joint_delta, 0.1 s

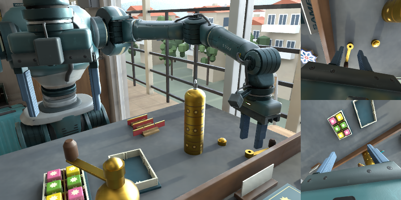R joints 117 27 -106 84 -67 90 -99, 502 -122 240, 1 0 -100, 45 89 0, 92. L joints 91 34 -105 55 -81 80 -86, 599 307 54, -1 1 -100, -96 28 1, 42. Torso joints 390. Base. Camera 879 -215 382, -76 54 -36, 59 80 -4

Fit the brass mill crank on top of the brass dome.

L500499501495503503494500 B500500500
